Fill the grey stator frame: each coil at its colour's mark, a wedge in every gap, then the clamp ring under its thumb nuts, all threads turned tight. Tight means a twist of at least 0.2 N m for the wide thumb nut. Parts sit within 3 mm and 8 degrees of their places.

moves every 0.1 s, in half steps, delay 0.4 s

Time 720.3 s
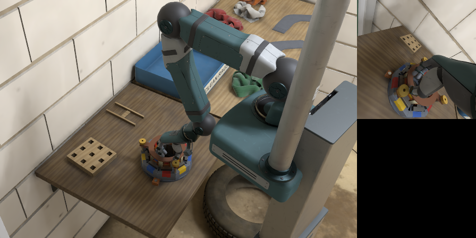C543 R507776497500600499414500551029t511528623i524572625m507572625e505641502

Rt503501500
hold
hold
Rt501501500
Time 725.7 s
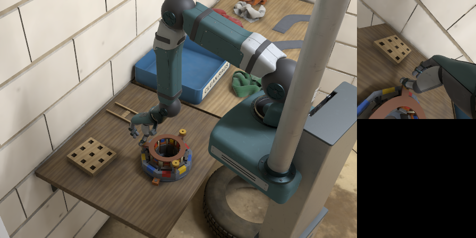C543 R479777519500600500417500556026t539531621i524572625m507572625e508636506

R495500494t509488504
Rt512489504
hold
R500500500
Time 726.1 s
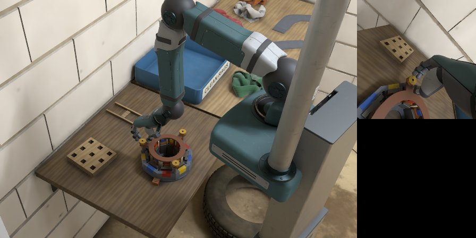C543 R480776516500600500416500554023t502534620i524572625m507572625e507636504

R502500501501498498500t502502500
R500500500506490495500t501507499i500497500m500498500
R499500498511480491500t501502500m500497501
R496500493519462485500t501507499i500496500m500498500
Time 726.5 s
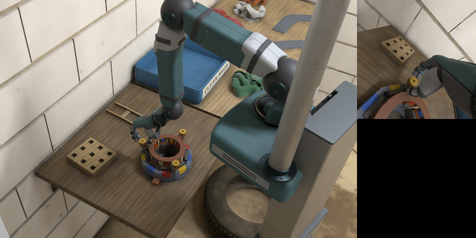C543 R480776516500600500415500553034t514523625i524572625m507572625e507636504

R497500489527450481500t500498500i500499500m500499500
R498500491524456484500
R500500494517468491500t500502500i500495500m500495500
R499500496510482495500t500503500
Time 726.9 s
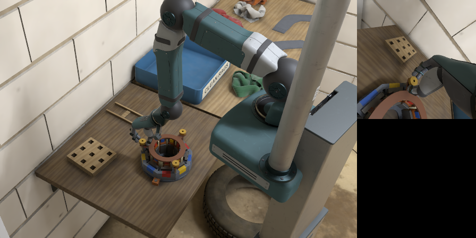C543 R480776516504600506410502544028t515526624i524569625m507570625e506635503

Ri500494500
Rt500503500i500494500m500501500
R500500500502500501500i500499500m500501500
R502500501502498501500t500505499i499496499m500496499
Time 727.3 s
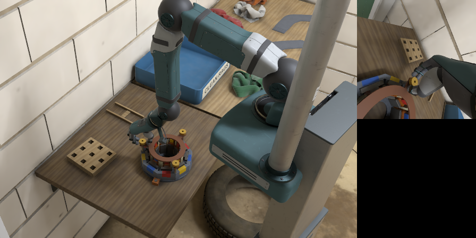C543 R480776515510597523402506517025t515527624i524566626m507568625e505635500

Rt501517495i498491497m499490497
R500502500t501518494i498489496m499489496
Rt502520493i498488496m499489496
Rt502523491i498487495m500488495
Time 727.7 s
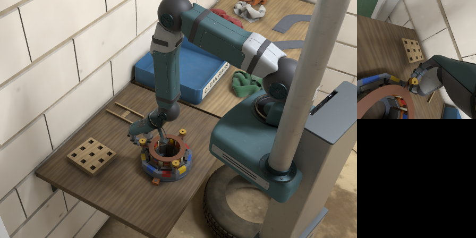C543 R480776515510596525401506515021t516529624i524563626m507567625e505635500

R501500502496506501500
R501500504491512502500t502525490i498486495m500486494
R501498504489516503500
R501498504489518503500t503529488i498485495m499484494
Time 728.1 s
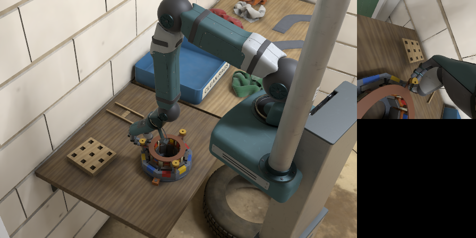C543 R480777514510596525401506515017t516531624i523561625m506565625e505635500

R501500504487520502500t503531486i497484494m499483493
R501500504486522504500
R503500505486522504500t504531486
R502500507488522505500i497486494
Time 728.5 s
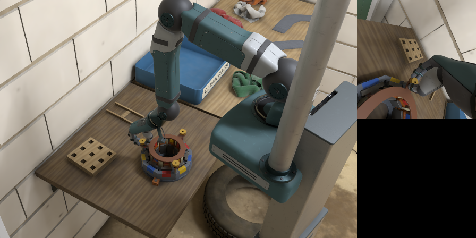C543 R480776514510598518403506523016t515532624i524560625m507565625e505634501

R502500507488522505500
R503500505488522505500
R503500505488522505500
R505500506488522507500
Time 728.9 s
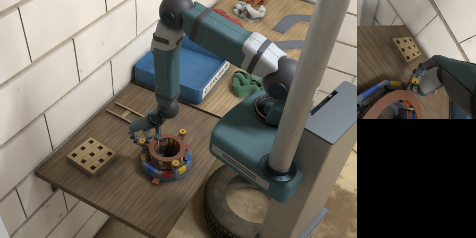C543 R480776515510599508407506537015t515532624i524559625m507565625e506634501

R505500506489522507500
R505500506489522507500
R505500506489522507500
R505500504489522507500
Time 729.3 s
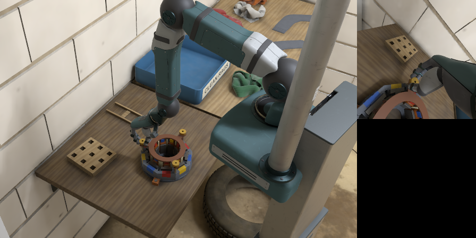C543 R480776515506600498414506551015t516532624i524560625m507565625e507634503

R505500504489522509500
R505500504489522509500
R505500504489520507500
R505500504492516506500
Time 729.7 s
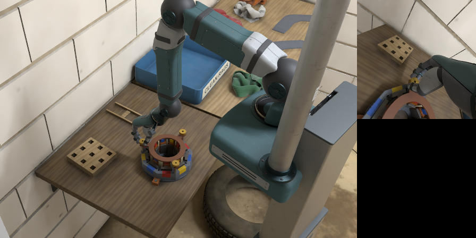C543 R480776515499599490423506563015t517532624i525560625m507565625e507635504

R506500502494510505500
R506500502497506503500
hold
hold
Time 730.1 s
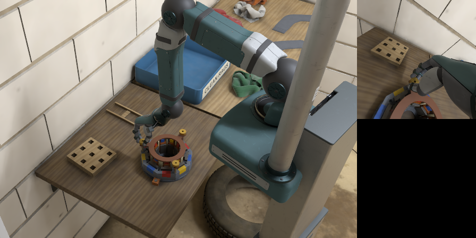C543 R480776515491598484432506573015t517532624i525560625m507565625e507635505

R502500501500500500500
hold
Rt501531486
hold
Rt500527489i497487495m498486495
Rt500512496i499495498m499494498
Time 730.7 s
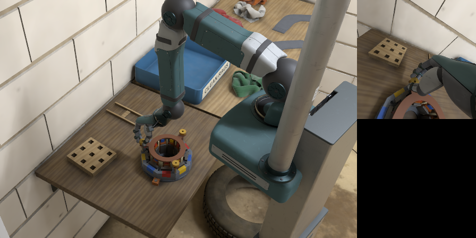C543 R480777515488598483435506576015t517532624i525560625m507564624e508636505

Rt500499500i500501500m500501500
Rt500497500i500503500m501503500
Rt500496500i500504500m501504500
Rt499494500i500507500m500506500
Rt498495500i499508499
Ri499505500m499500501
Rt498499500i499502500
hold
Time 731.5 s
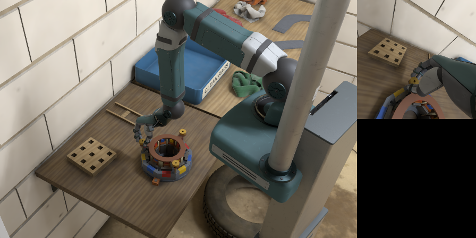C543 R480777516488598483435506576022t518528624i525564625m507567625e508636505

R502500501i500499501
Ri500499500
R502500501
R500498500504492495500
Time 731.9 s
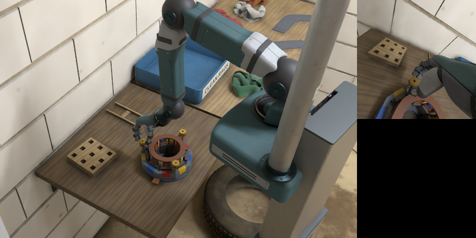C543 R480777515488598482435506576031t516524624i524570625m507570625e508636505

R498498499509480490500
R495498496520460483500
R496500493528440477500
R495500490536430477500
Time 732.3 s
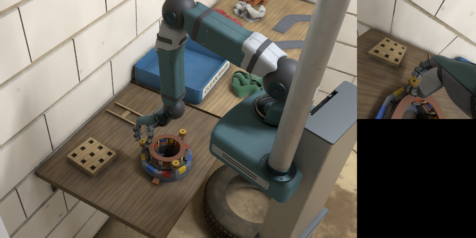C543 R480777515489598483435506575030t515524624i524569625m507569626e508636505

R497500491539428481500
R498500491533444487500
R500502494523462492500t500502500i500497500m500496499
R499502496513480498500t500504500i500496500m500494499
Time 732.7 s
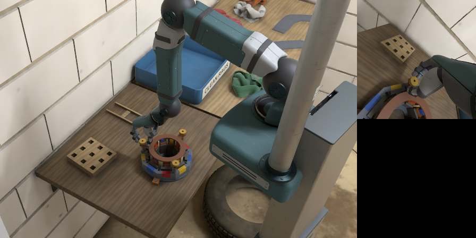C543 R480776515506600498414506551030t515524624i524569625m507569626e507634503

R501500498504492499500i500496500m500495500
R501500498502496499500t500503500i500496500m500501500
Rt500503500i500496500m500501500
Rt500503500i500496500
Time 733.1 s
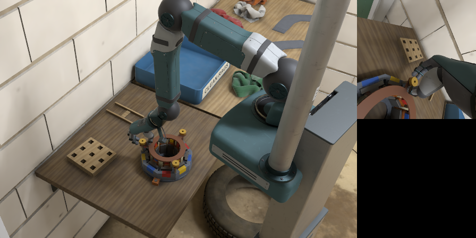C543 R480777515510597523402506518028t515525624i524568625m507567625e505635501

R500500500500500500500t500503500i499500500
R500500500502498501500t500501500i499499500m500498500
Rt501512497i499493498m500493498
R500500500500502500500t502523492i498487496m499488495
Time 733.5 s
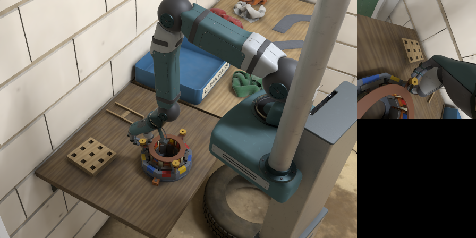C543 R480777515510596525401506515021t515529624i524563625m507567625e505635500

R500500500496504499500t503527489i498485495m499487494
R501498502494508500500t502521492i498489496m499490495
R501498504491514502500t501522492i498488496m500488496
R501498504491516503500t501523492
R501498504489516503500t502526490i497486495m500486495
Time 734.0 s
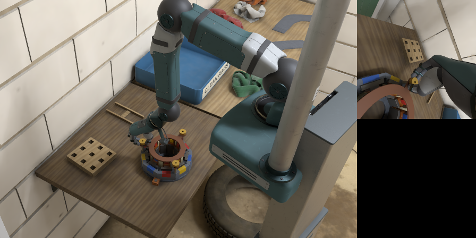C543 R480777514510596525401506515017t516531624i524562625m507565625e505635500

R501500504489518503500t503529487i497485494m499484493
R501500504489518503500t503531487i497484494m499483493
R503498505491518503500
R502498507491518503500t504531486
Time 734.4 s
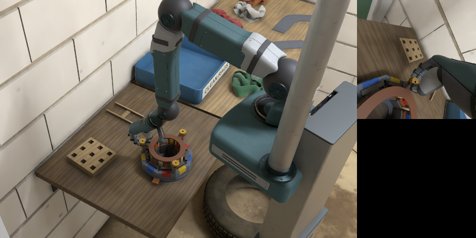C543 R480777514510598519403506523016t515532624i524561625m507565625e505634501

R502500507491518503500
R502498507490520505500
R504498507490520505500
R504500507490520505500
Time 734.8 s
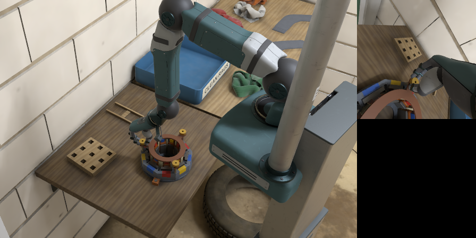C543 R480777514510599510406506534015t514532624i524560625m507565625e506634501

R504500507490520505500
R504500507490518505500
R505500506490518505500
R505500506490520505500
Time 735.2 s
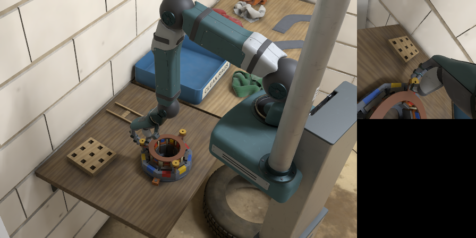C543 R480776515507600502411506545015t514532624i524560625m507565625e506634502

R505500506490520505500t506531486m498483492
R505500506490520505500
R507500506492518506500
R507500506491518508500
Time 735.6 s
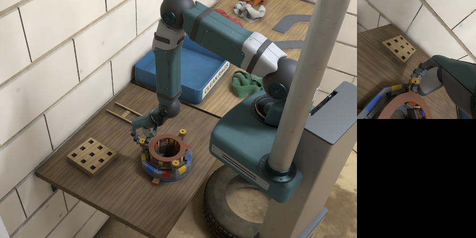C543 R480777515503600494417506556015t514532624i524560625m507565625e507634503

R507500506491518508500
R507500506491518508500
R507500504492516506500
R505498504494512505500t503531486m500485495
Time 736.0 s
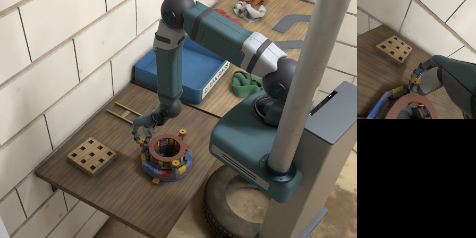C543 R480777515497599488425506566015t516532624i524560625m506565624e507635504

R505498504
hold
hold
R502500501500500500500
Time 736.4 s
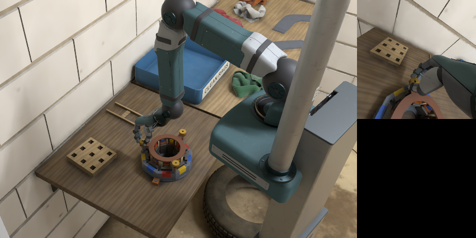C543 R480777515490598483433506574015t516532624i524560625m506564624e507636505

hold
hold
hold
Rt501522491i498489496m499488496
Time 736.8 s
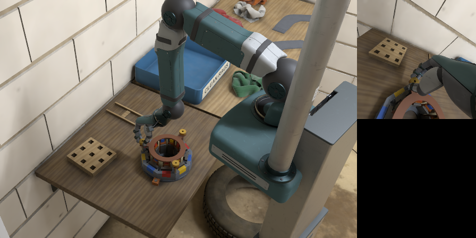C543 R480777515489598483435506575016t516532624i524560625m507565625e508636505

Rt500507498i499497499m500496499
Rt500499500i500501500m500501500
Rt500497500i500504500m500503500
Rt500495500i500506500m500505500
Rt499494500i500508499m500507500
Ri499507499m499505500
Rt499498500i499503500m499499500
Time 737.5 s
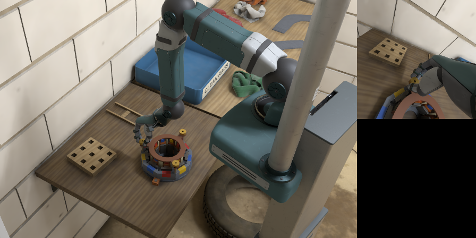C543 R480777515489598483434506575018t516530624i524562626m507566625e507636505

hold
R501500502i500499500
R503500503500502500500i500499500
hold
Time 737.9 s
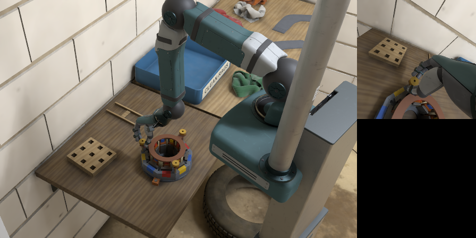C543 R480777515489598483435506575031t516525624i524570625m507572625e508636505

R500498500501498498500
R498498499506488493500
R497500497512474489500
R495500494522454482500
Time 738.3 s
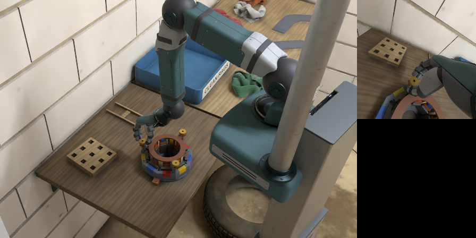C543 R480777516489598483435506576030t515524624i524570625m506569625e508636505

R494500492532436476500
R497500491538430478500
R497500489537432482500
R498500491531448488500
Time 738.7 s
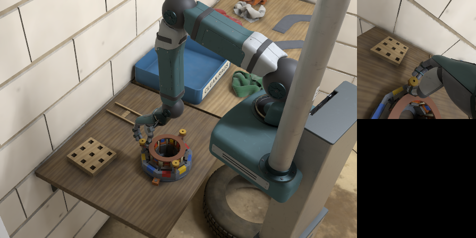C543 R480776516494599486429506570030t515524624i524570625m506569625e508635505

R499500496521468494500t500504500i500496500m500496500
R501500496511484497500
Ri500496500m500496500
R501500498500498500500t500503500i500496500m500501500
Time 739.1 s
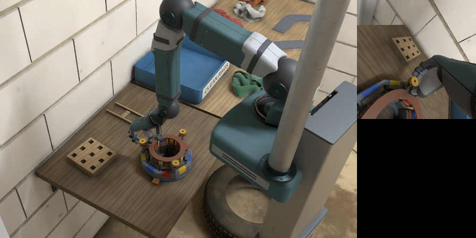C543 R480777515510599513405506531030t515524624i524570625m506569625e506634501

R500500500500498500500t500503500i500496500m500501500
R500500500t500503500i500495500
R500500500502498501500t500499500i500499500
Rt501511497i499495498m500495498
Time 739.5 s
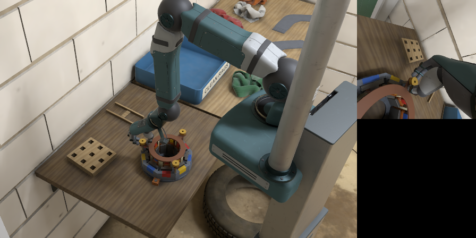C543 R480776515510597524401506516023t515528624i524566625m506567625e505635500

Rt502522492i498490496m500489496
R500500500498502499500t503530488i498486494m499486494
R499500502496506501500t502527489i498486495m499487495
R499500502493510502500t501521493i498489497m499490497
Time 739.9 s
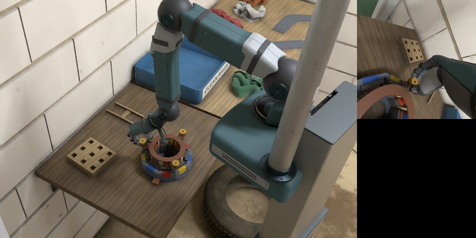C543 R480776515510596525401506515021t515529624i524563626m506568625e505635500

R499498504491514502500t501522492i498489497m500489497
R501498504489516501500t502525490i498488496m500488496
R501500504489518503500t501523491i498489496m500489495
R501500504489518503500t502526490i498488496m500487495
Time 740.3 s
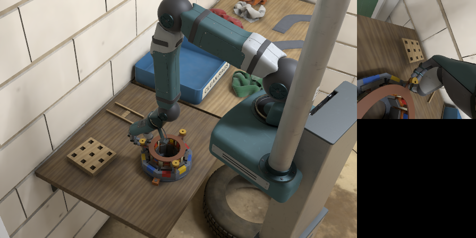C543 R480777514510597524402506516016t516532623i524561624m506565624e505635500

R501500504491518503500t503529488i498486495m500486494
R500500506491518503500t504530487m499485494
R502500507491518503500
R502498507489518503500
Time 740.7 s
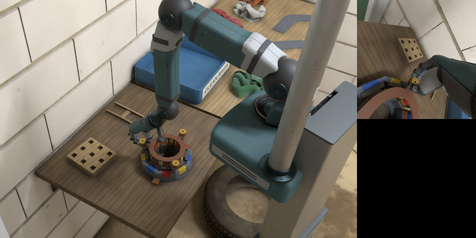C543 R480776514511598516404506526016t515532624i524561625m506565625e505634501

R502498507490520505500
R502500507490520505500
R504500507490520505500
R504500507490520505500
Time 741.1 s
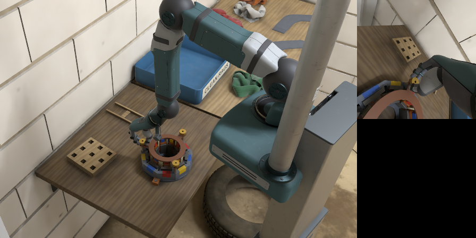C543 R480777514509599507407506537015t514532624i525560625m506565624e506634502

R504500507490520505500
R504500507490520505500t507530487
R504500507490518505500
R505500506492518506500
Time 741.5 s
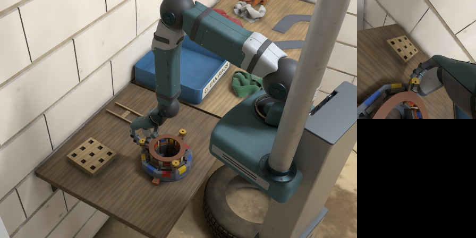C543 R480777515506600499413506549015t513532624i525559625m506566624e506634503

R505500506491520508500
R507500506491520508500
R507500506491520508500
R507500506491518508500
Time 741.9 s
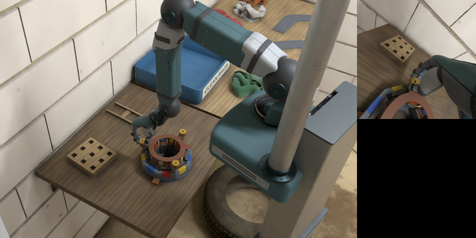C543 R480776515502600492420506559015t514532624i525559625m506566624e507634503

R506500508492518506500t509530486i496487494m500484493
R504500507493514504500
R505500506494510505500
hold
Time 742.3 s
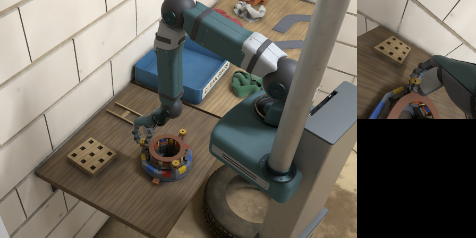C543 R480776515495599486428506569015t513533623i525559625m505566624e507635504

hold
R502500501500500500500
hold
R501500502
